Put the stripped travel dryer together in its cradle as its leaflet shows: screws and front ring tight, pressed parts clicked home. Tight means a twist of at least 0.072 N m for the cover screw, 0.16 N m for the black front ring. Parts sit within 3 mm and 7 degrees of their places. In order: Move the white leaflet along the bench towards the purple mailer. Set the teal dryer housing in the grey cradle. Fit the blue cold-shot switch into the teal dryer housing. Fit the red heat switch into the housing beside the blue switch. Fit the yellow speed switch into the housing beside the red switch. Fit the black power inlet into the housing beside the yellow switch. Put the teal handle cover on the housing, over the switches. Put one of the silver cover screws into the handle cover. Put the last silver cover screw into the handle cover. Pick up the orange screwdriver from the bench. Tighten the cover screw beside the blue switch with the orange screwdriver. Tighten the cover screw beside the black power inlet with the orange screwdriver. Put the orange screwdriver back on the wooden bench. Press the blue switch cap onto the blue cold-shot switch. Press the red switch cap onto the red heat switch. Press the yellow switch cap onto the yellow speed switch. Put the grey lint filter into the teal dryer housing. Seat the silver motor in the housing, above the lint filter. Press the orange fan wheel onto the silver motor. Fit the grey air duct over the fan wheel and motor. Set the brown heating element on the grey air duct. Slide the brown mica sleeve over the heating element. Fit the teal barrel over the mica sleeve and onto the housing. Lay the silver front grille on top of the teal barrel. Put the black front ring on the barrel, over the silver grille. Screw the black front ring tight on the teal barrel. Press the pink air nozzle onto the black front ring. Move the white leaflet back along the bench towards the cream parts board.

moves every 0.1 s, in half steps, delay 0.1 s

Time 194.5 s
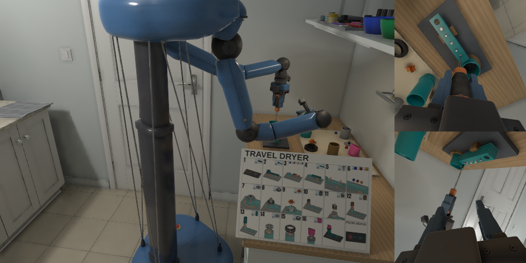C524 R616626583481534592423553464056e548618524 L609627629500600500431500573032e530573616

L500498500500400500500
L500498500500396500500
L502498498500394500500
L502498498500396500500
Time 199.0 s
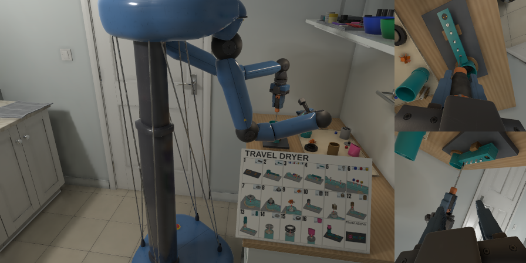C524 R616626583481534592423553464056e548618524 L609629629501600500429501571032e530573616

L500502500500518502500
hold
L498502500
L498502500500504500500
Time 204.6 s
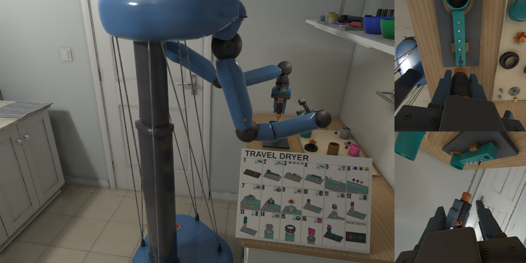C524 R616626583481534592423553464056e548618524 L605628606501600500582500442032e526582604

L500502500500612500500
L500502500500612500500
L500502498500612500500
L500502498502612500500
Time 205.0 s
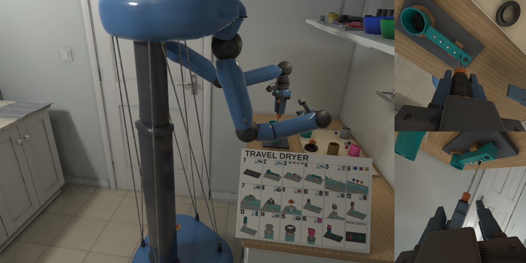C524 R616626583481534592423553464056e548618524 L605629606500600500509500400032e526581604

L500502498502612500500
L500502500500612500500
L500502500500612500500
L498502500500610500500
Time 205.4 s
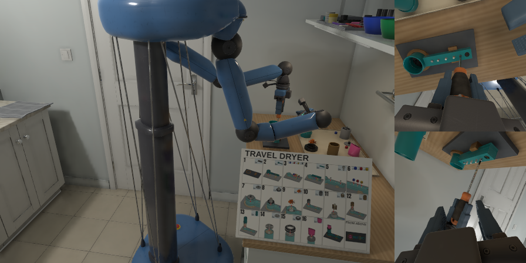C524 R616626583481534592423553464056e548618524 L605629605500600500431500428032e526581604

L498502500500612500500
L498502500500612500500
L498502500502612500500
L498502500502612500500
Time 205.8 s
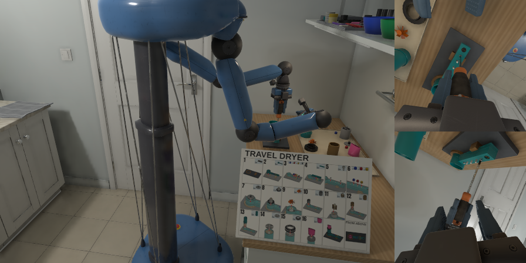C524 R616626583481534592423553464056e548618524 L605629605500600500400500494032e526581604

L498502500500612500500
L498502500500612500500
L498502500500612500500
L498502500500604500500
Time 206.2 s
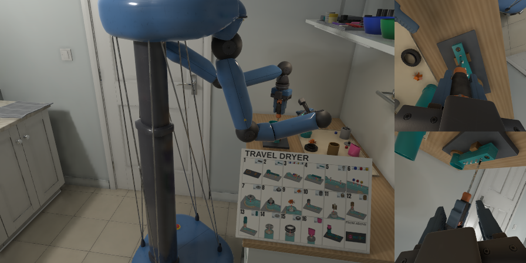C524 R616626583481534592423553464056e548618524 L605629605500600500439500579032e525582604

L500502500500564500500
L500500500500522500500
hold
hold
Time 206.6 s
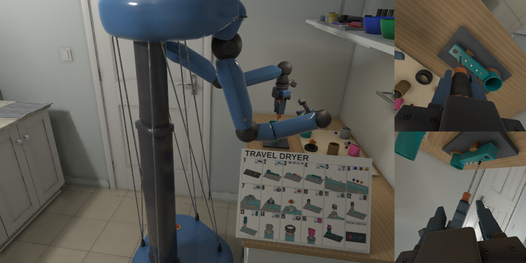C524 R616626583481534592423553464056e548618524 L605629605500600500464500593032e525582604

L500500500500488500500
L500498500500480500500
L500492500500486500500
L500486500500488500500
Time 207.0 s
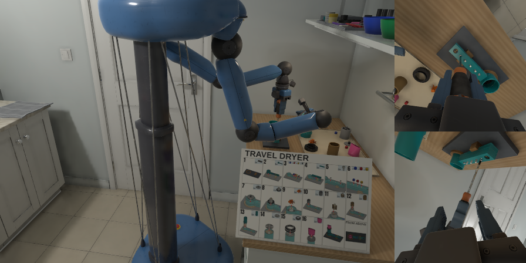C524 R616626583481534592423553464056e548618524 L605628605500600500456500590032e525582604

L500488500500452500500
L500494500500408500500
L500498500500390500500
L500498500500388500500
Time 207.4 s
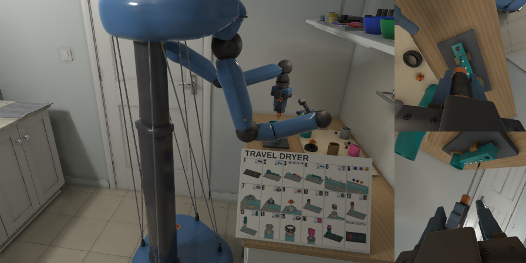C524 R616626583481534592423553464056e548618524 L605627605500600500419500559032e526581604

L502498500500388500500
L502500498500388500500
L500500500500388500500
L500500500500388500500
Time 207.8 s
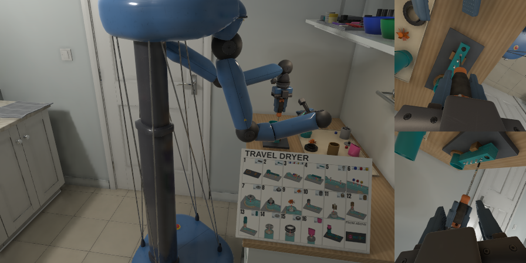C524 R616626583481534592423553464056e548618524 L605627605500600500403500478032e526581604

L500498500500386500500
L500498500500386500500
L500500502500388500500
L500500502500388500500
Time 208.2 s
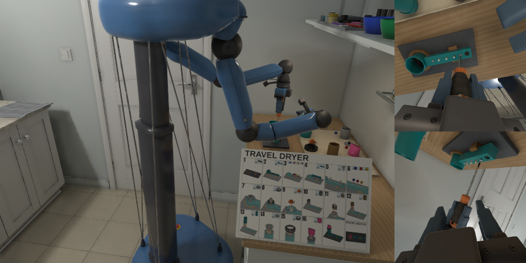C524 R616626583481534592423553464056e548618524 L605627605500600500454500411032e526581604

L498498502500386500500
L498498502500386500500
L498500500500388500500
L498498500500388498500
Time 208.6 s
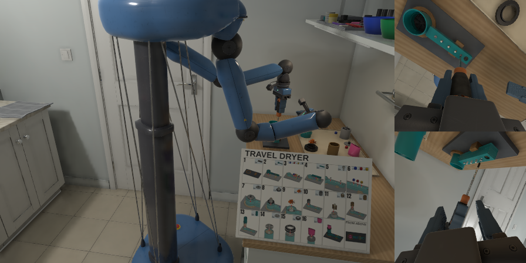C524 R616626583481534592423553464056e548618524 L605627606500600500548500412032e526581604

L498498500500388498500
L498500500498386500500
L500498500498386500500
L500498500500388500500
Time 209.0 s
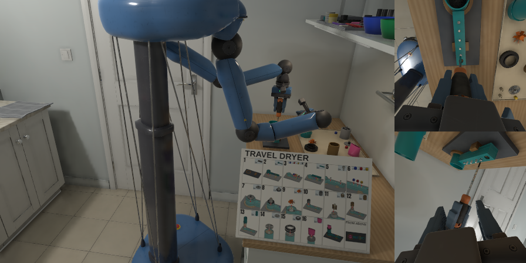C524 R616626583481534592423553464056e548618524 L605627606500600500598500480032e526581604

L498498500500388500500
L498500500500394500500
L498508500500436500500
L500514500500478500500
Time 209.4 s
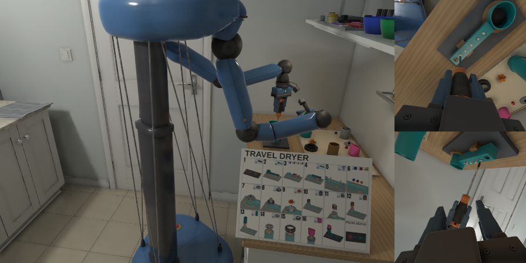C524 R616626583481534592423553464056e548618524 L605627606500600500588500547032e526581604

L500510498
hold
L498502500
hold
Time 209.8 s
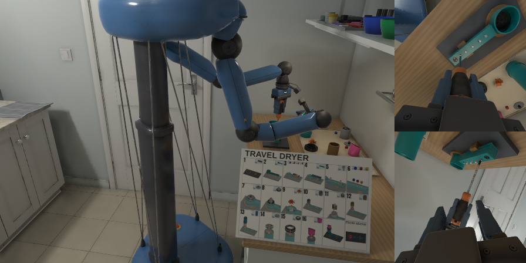C524 R616626583481534592423553464056e548618524 L605629606500600500586500550032e526582604

L498502500500508500500
L500502500500550500500
L500502500500594500500
L500502500500612500500
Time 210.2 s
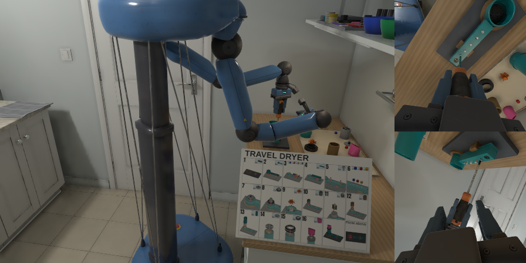C524 R616626583481534592423553464056e548618524 L605629606501600500599499516032e525582604

L500502500500616500500
L502502500500616500500
L502502500500616500500
L500502500500616500500
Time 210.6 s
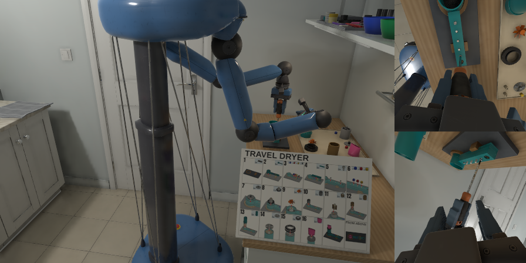C524 R616626583481534592423553464056e548618524 L605629606501600500575499433032e526582604

L500502500502614500500
L500502498502616500500
L500502498500616500500
L500502500500616500500
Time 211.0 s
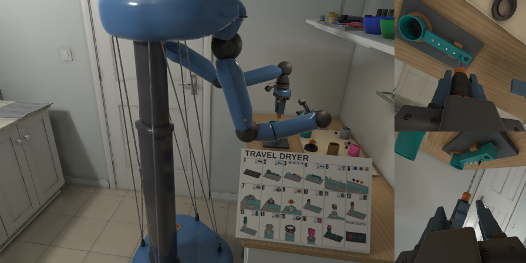C524 R616626583481534592423553464056e548618524 L605629606501600500496500400032e526582604

L500502500500616500500
L500502498502616500500
L500502498502616500500
L498502500500616500500
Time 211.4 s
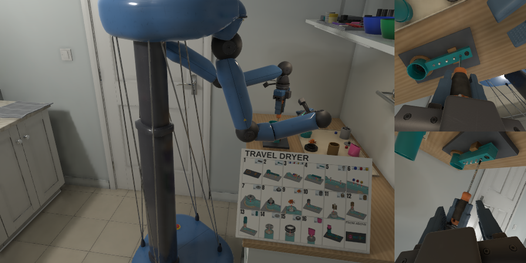C524 R616626583481534592423553464056e548618524 L605629605500600500420500440032e526581604

L498502500500616500500
L498502500500614500500
L498502500500614500500
L498502500500616500500
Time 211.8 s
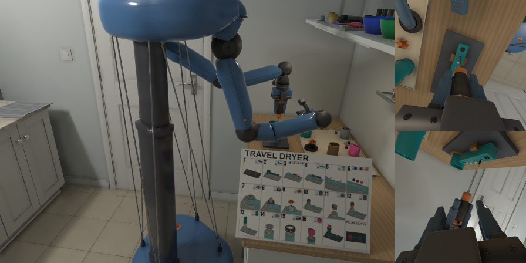C524 R616626583481534592423553464056e548618524 L605629605500600500403500524031e526582604

L498502500500616500500
L498502500500616500500
L498502500500606500500
L500502500500566500500
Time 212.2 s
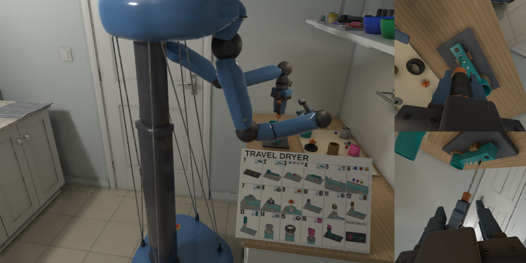C524 R616626583481534592423553464056e548618524 L605629605500600500455500589031e525582604

L500502500500522500500
hold
L500502500500500500500
hold
L500500500500498500500
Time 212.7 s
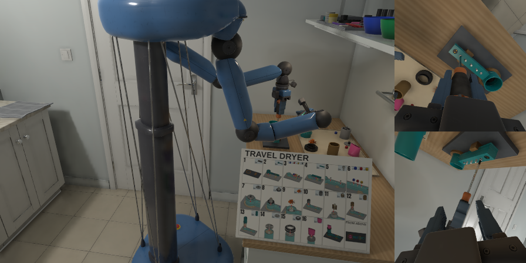C524 R616626583481534592423553464056e548618524 L605629605500600500465500593031e525582604

L500500500500488500500
L500498500500480500500
L498492500500486500500
L498486500500486500500
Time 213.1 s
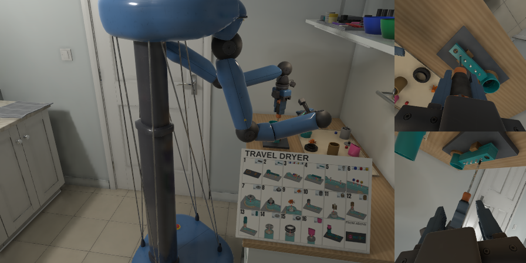C524 R616626583481534592423553464056e548618524 L605629605500600500456500590031e525582604

L500488500500450500500
L502494498500408500500
L502498498500392500500
L502498500500388500500
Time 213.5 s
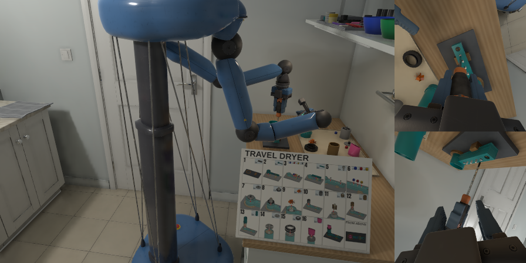C524 R616626583481534592423553464056e548618524 L605627605500600500414500550032e526581604

L500498500500386500500
L500500500500388500500
L500500500500388500500
L500498500500386500500
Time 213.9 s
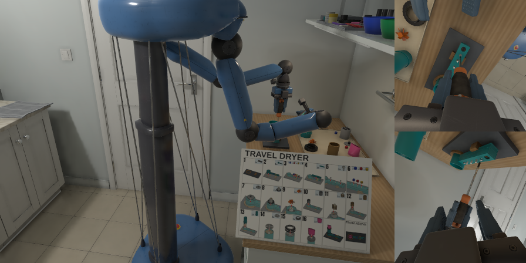C524 R616626583481534592423553464056e548618524 L605627605500600500406500467032e526581604

L500498502500388500500
L500500502500388500500
L500500502500386500500
L500498500500388500500
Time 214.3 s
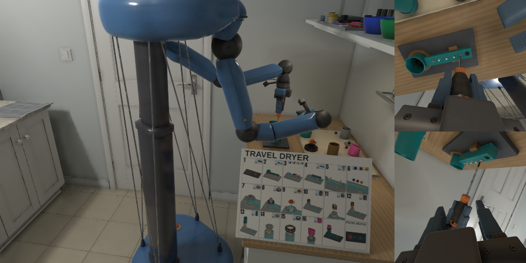C524 R616626583481534592423553464056e548618524 L605627606500600500464500407032e526581604

L500498500500388500500
L498500500500386500500
L498500502500386498500
L498498502500386498500
